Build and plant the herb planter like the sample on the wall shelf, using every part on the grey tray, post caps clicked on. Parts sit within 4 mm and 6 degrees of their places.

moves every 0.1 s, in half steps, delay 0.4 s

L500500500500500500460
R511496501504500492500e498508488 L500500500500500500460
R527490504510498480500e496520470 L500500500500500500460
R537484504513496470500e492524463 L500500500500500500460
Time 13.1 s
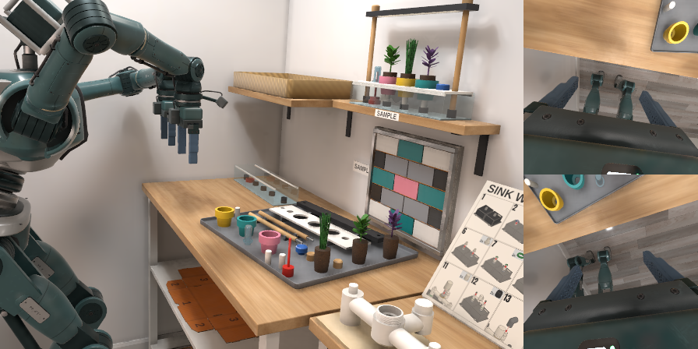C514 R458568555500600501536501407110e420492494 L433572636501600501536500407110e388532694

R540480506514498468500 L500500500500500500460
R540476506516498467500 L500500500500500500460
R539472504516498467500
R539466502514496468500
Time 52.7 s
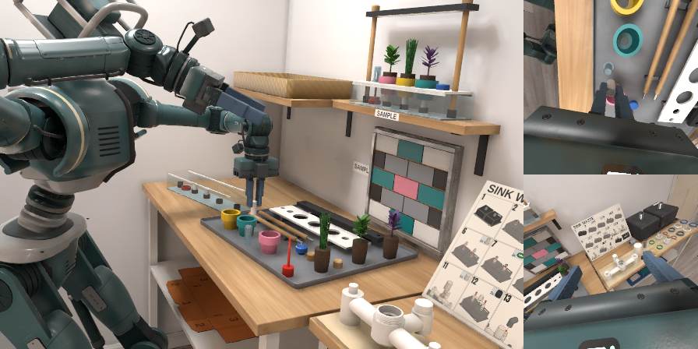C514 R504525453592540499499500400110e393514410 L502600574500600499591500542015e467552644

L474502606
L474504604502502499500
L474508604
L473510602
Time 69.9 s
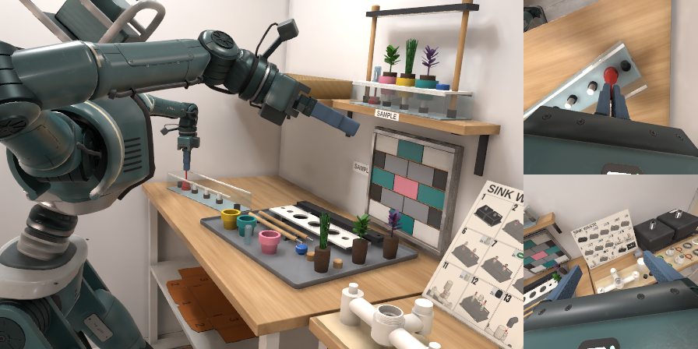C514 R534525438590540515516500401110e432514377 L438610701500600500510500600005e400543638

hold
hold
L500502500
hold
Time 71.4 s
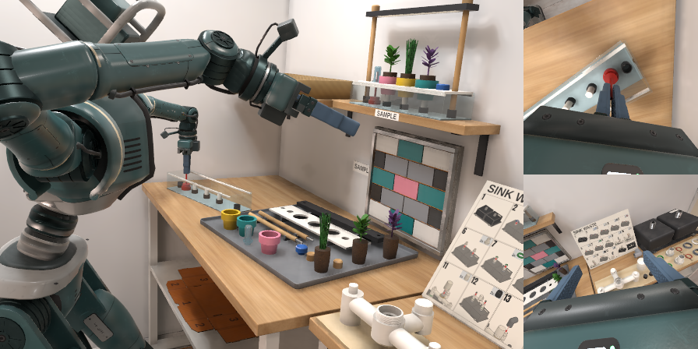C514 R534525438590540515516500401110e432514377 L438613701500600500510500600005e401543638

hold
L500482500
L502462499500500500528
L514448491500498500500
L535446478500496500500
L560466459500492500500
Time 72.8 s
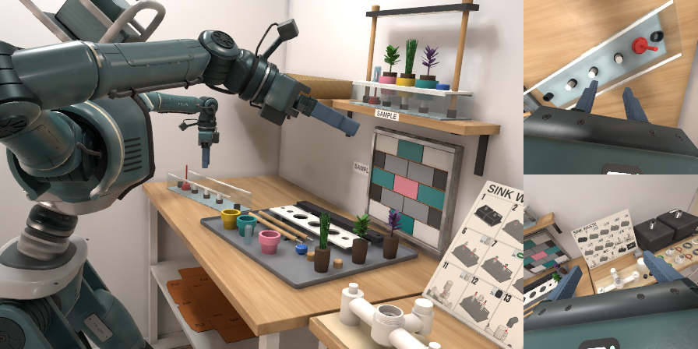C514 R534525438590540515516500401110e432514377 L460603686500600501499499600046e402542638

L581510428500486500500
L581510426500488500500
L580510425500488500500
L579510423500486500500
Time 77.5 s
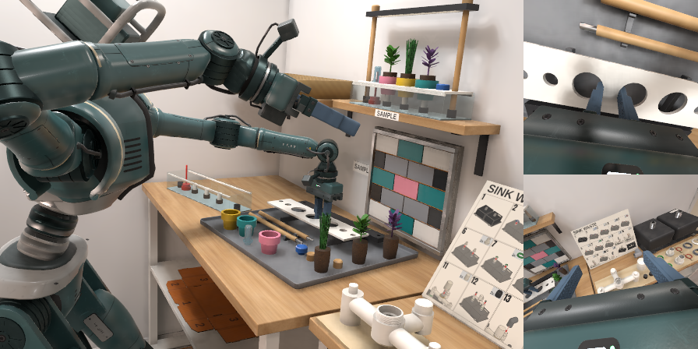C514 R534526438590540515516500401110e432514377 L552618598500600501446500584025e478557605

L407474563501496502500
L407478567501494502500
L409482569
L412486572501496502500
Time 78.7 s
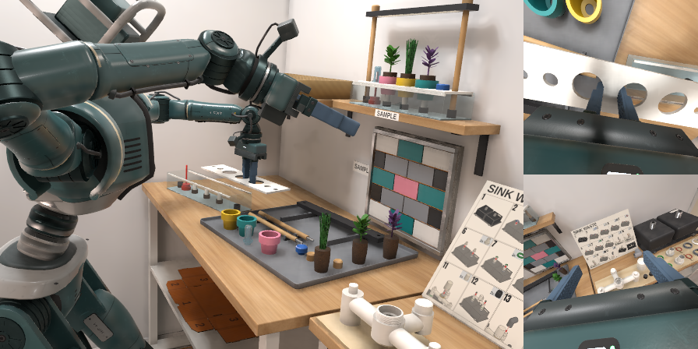C514 R534525438590540515516500401110e432514377 L496601636501600500439501579025e421546639

L433500577501494502500e458498495
L445504567503496501500
L461514547503496501500
L476520529
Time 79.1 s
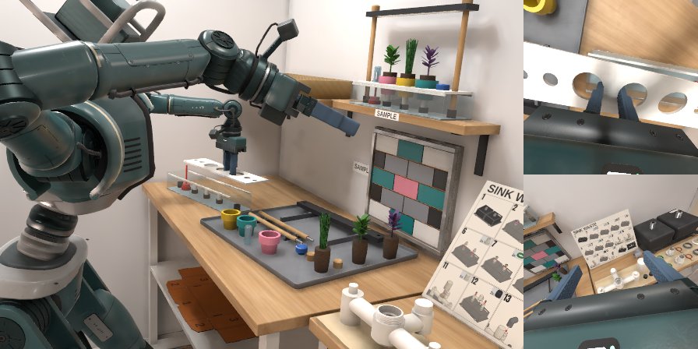C514 R534525438590540515516500401110e432514377 L479600654500600499436501577025e406543639

L489514512
hold
hold
hold
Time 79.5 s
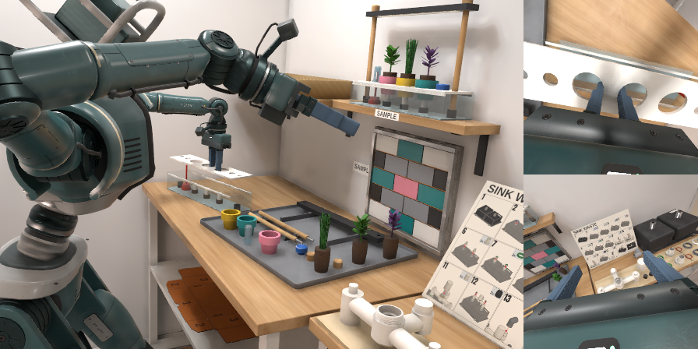C514 R534525438590540515516500401110e432514377 L467602668500600500434500575025e399542637

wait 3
L501514502499500503500
L501528502496500508500
L499536503497500509500
L496534501497500509500
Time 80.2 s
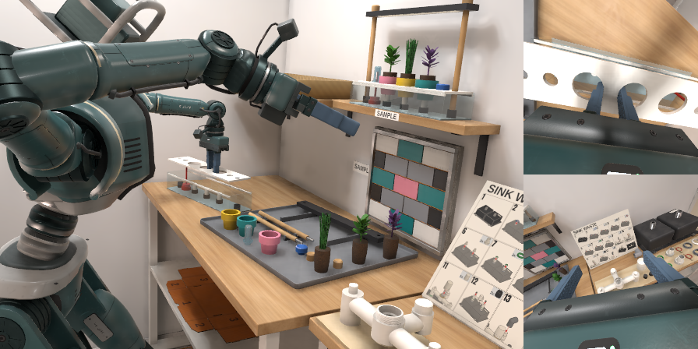C514 R534525438590540515516500401110e432514377 L466604669499600500433500575025e399542637

L496526501
L500520500
L500514500
L502510499
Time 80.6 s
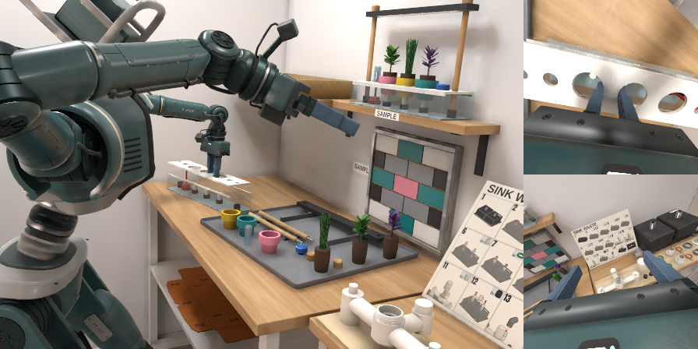C514 R534525438590540515516500401110e432514377 L466609670495600498433498575025e402542638

L508504499
L510502499
L508502499500500500500
L504502501
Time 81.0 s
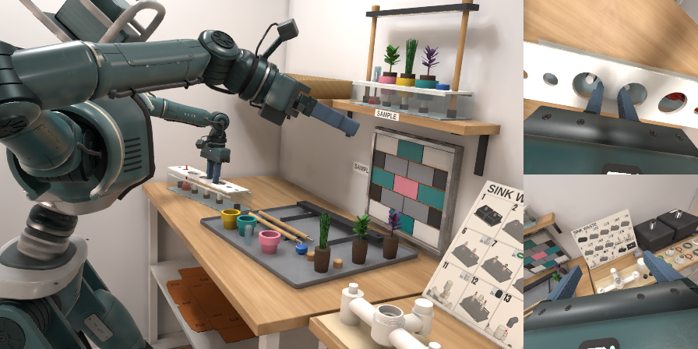C514 R534525438590540515516500401110e432514377 L465614670493600497433498575025e404543638

L504504501501500497500
L504506501501500496500
L504504499503500495500
L504504499504500494500
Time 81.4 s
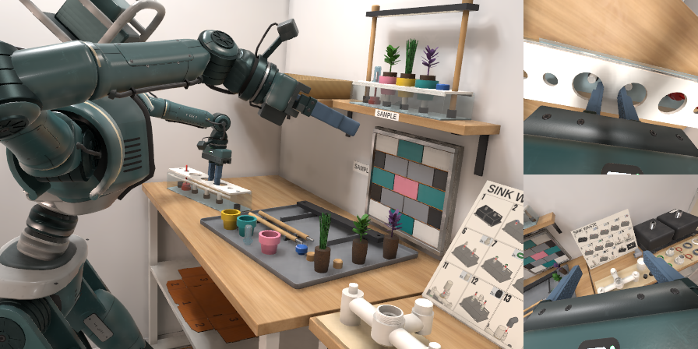C514 R534525438590540515516500401110e432514377 L467614670494600496433498575025e405543638

L505504496504500494500
L504504494504500494500
hold
hold
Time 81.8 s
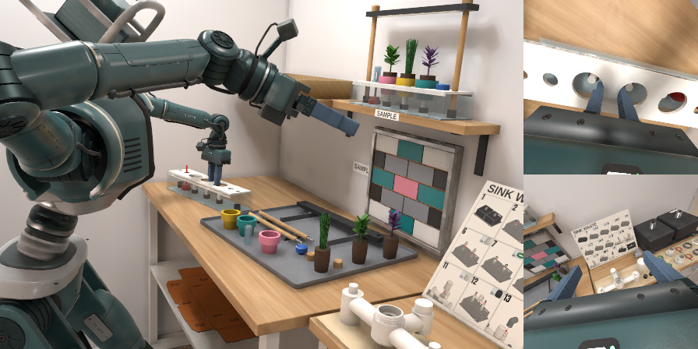C514 R534525438590540515516500401110e432514377 L467615670497600498433500575025e403543638

L500498500500500500500
hold
hold
hold
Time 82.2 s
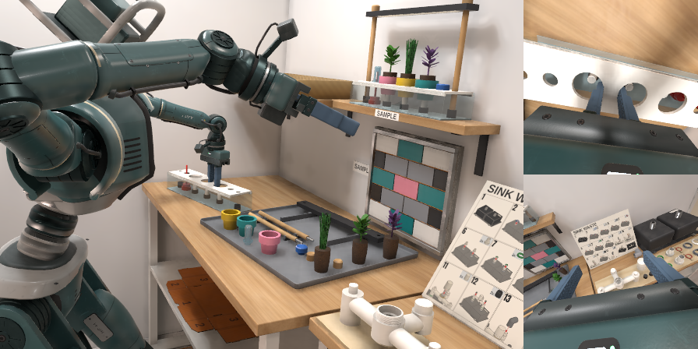C514 R534525438590540515516500401110e432514377 L467616670500600500433500575025e402542638

L502500499500500500517
hold
hold
hold
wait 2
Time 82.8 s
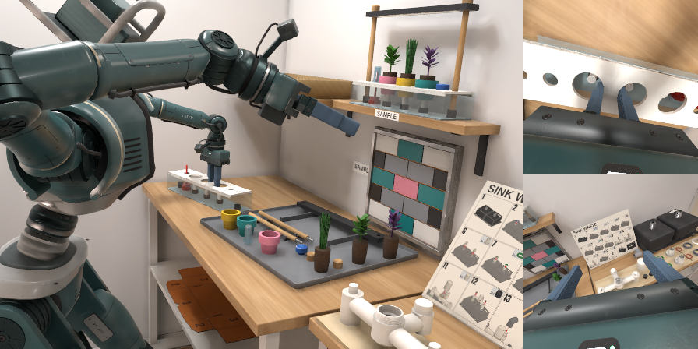C514 R534525438590540515516500401110e432514377 L467616670500600500433500575028e402542638

L501482496
L504464488499500498494
L514460461499498498500
L521470432500496500500
L528482408501494502500
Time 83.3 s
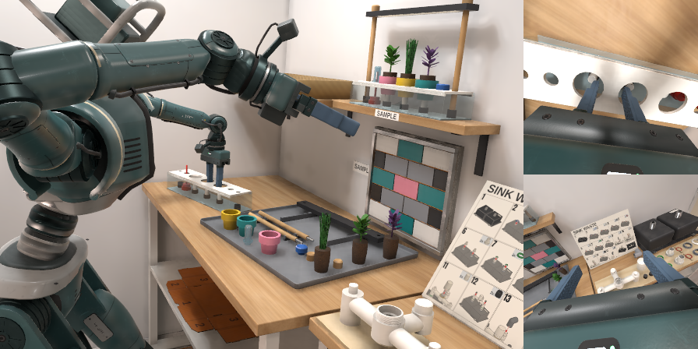C514 R534525438590540515516500401110e432514377 L467615670499600500433500575042e402542638

L531492399500492500500
L534500394498492501500
L534502394498494501500
L533502396498494501500
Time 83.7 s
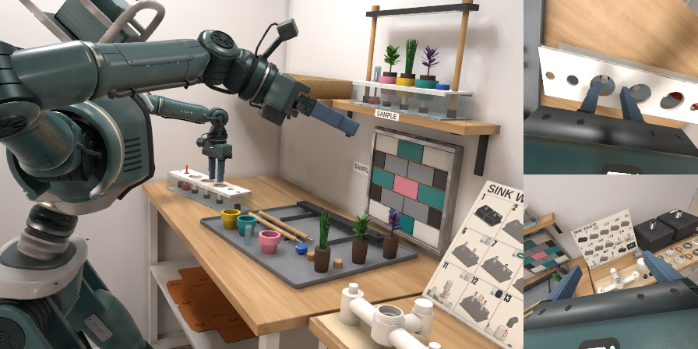C514 R534525438590540515516500401110e432514377 L470608662500600500432500574036e400541638

L534500396500494500500
L534498396500494500500
L534498394498494501500
L534498394498492501500
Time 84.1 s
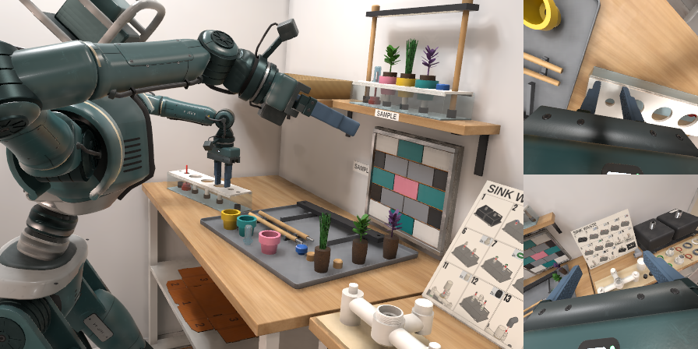C514 R534525438590540515516500401110e432514377 L478608637500600500428500570036e405542638

L534496396500492500500
L534494396499494498500e580516492
L534494396500494500500e588512485
L534494396500492500500
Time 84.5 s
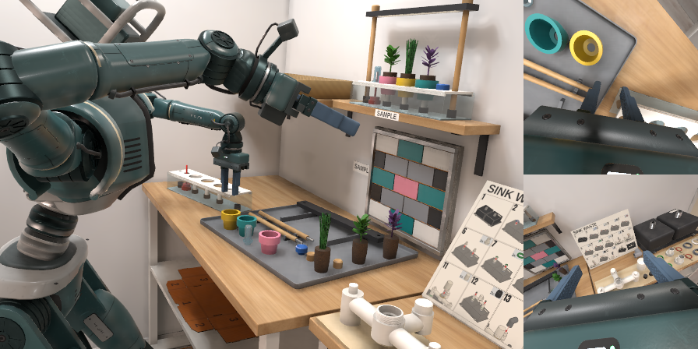C514 R534525438590540515516500401110e432514377 L485607617500600500426500567036e414545639

L533496396498492501500
L530500408498494501500
L526506421500494500500
L518518446
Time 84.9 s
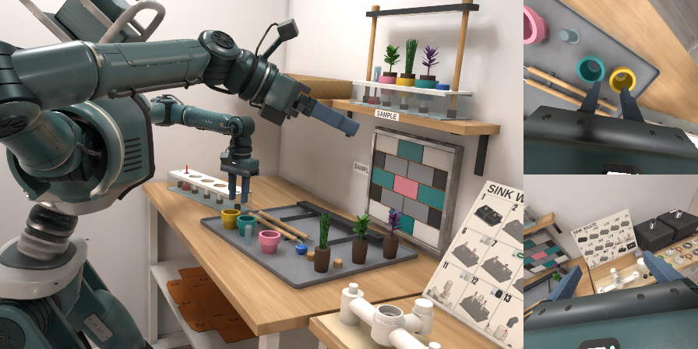C514 R534525438590540515516500401110e432514377 L492606595500600501422500563036e431549637

L509524470
L504516488497498499500
L501506496
hold
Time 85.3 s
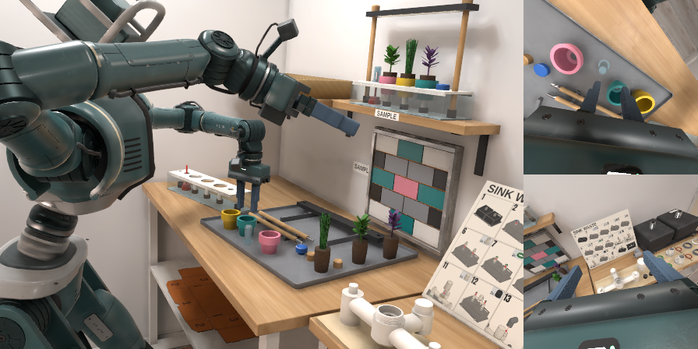C514 R534525438590540515516500401110e432514377 L500607573500600501419499559036e452554629

hold
hold
L499516498
L499534496
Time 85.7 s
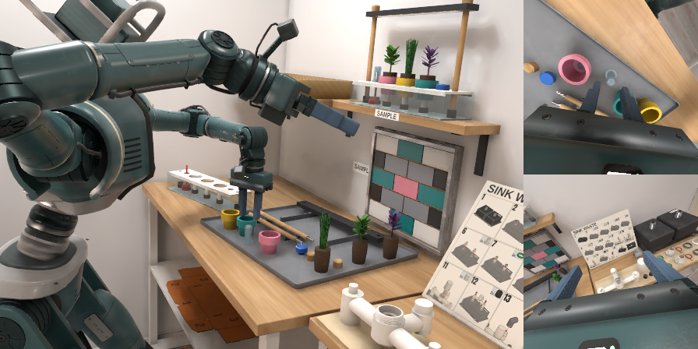C514 R534525438590540515516500401110e432514377 L501610570500600500418500558036e453555628

L499546498
L499546498
L499540498
L500528500
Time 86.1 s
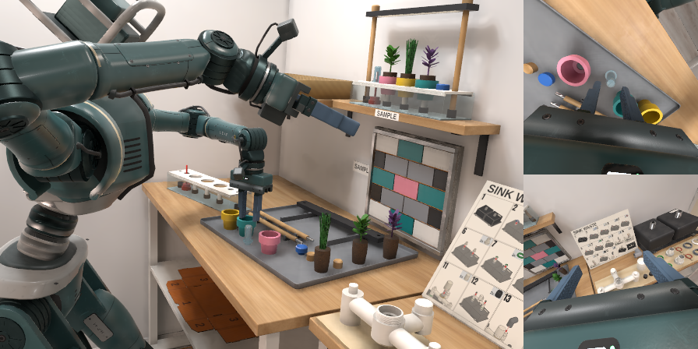C514 R534525438590540515516500401110e432514377 L500612570500600500418500558036e453555628

L500514500
hold
hold
L500500500500500500479
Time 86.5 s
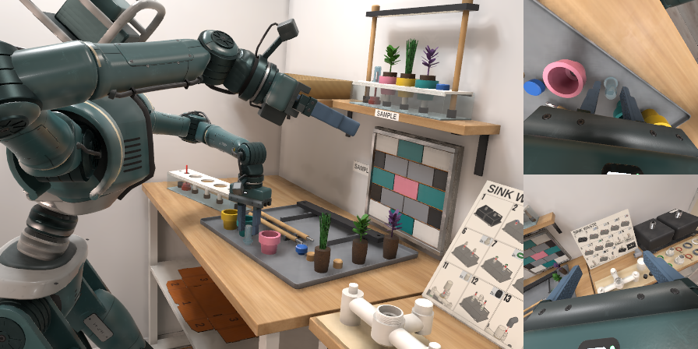C514 R534525438590540515516500401110e432514377 L500621570500600500418500558036e453559628

hold
hold
hold
hold
hold
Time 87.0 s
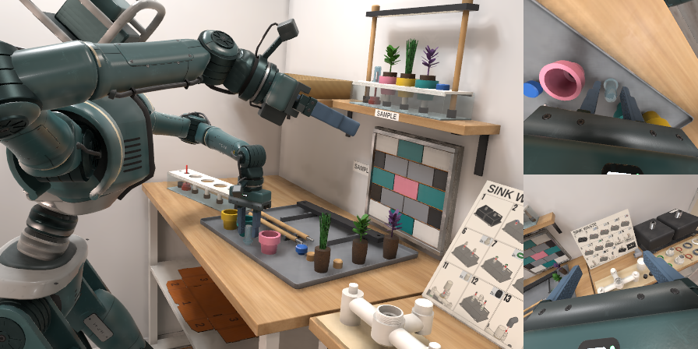C514 R534525438590540515516500401110e432514377 L500622570500600500418500558035e453560628

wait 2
L496478501
L491458505e496478506
L475442515500498500500e477470518
L456436527e456466527
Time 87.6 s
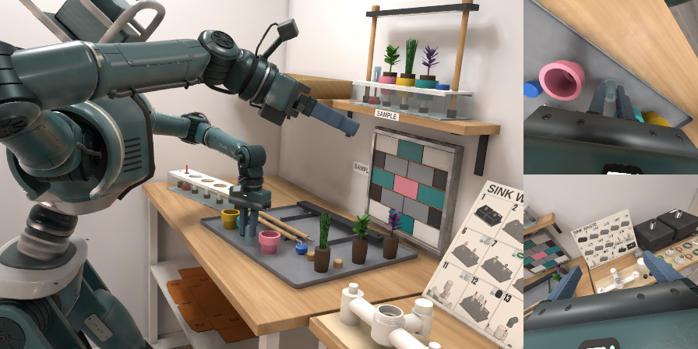C514 R534525438590540515516500401110e432514377 L500622570500600500418500558019e453560628

L441436545500496500500
L434444560501494502500
L434456573501494502500
L435466583501494502500
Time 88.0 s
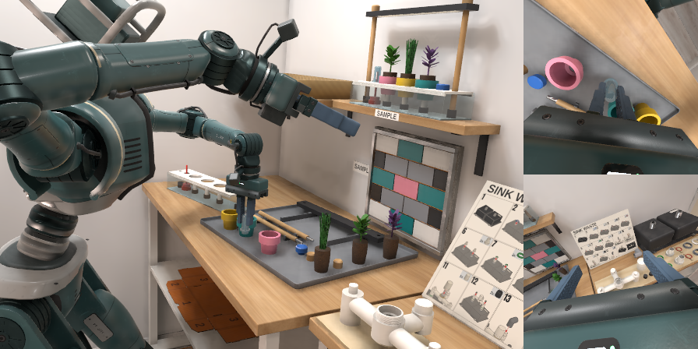C514 R534526438590540515516500401110e432514377 L497613572501600500418501557019e450556630

L441474589501494502500
L446480596500494500500
L451486599500494500500
L455490599503494501500
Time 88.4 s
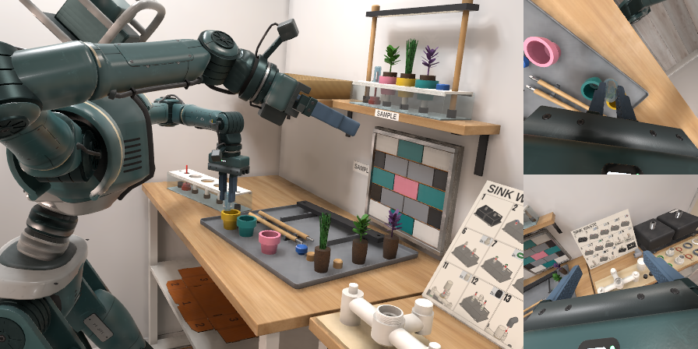C514 R534525438590540515516500401110e432514377 L483602585500600500416500554019e432549637

L458492601503494501500
L461494604500494500500e420488481
L464494605500494500500e439494481
L464496605e452496482
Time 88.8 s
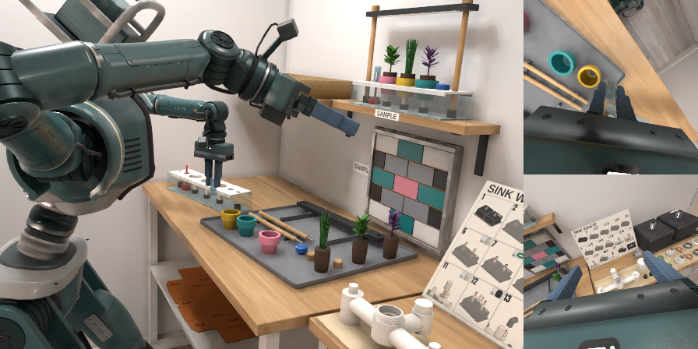C514 R534525438590540515516500401110e432514377 L471598606500600499413501550019e406543639

L466498604503496501500
L468496606502494499500
L469496608502494499500
L469496608500496500500e495500497
